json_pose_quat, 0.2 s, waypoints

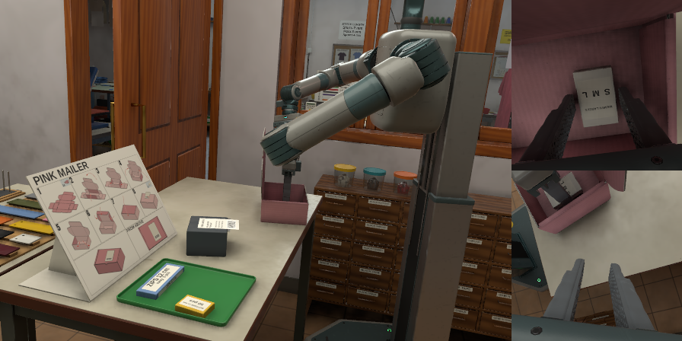R 393 -338 162, 0 34 -94, 77 -61 -22, 34. L 388 -133 27, 0 0 -100, -1 -100 0, 59. Base. Camera 445 1449 535, 4 -97 -24, -100 -5 6
{"right": {"position": [0.393, -0.338, 0.162], "rotation": [0.156, -0.893, -0.415, -0.073], "gripper": 0.034}, "left": {"position": [0.388, -0.133, 0.027], "rotation": [0.002, -1.000, 0.004, 0.002], "gripper": 0.059}, "base": [0.000, 0.000, 0.000]}

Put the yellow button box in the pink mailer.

{"right": {"rotation": [0.155, -0.893, -0.416, -0.073]}, "left": {"position": [0.390, -0.127, 0.084], "rotation": [0.002, -1.000, 0.012, -0.002]}}
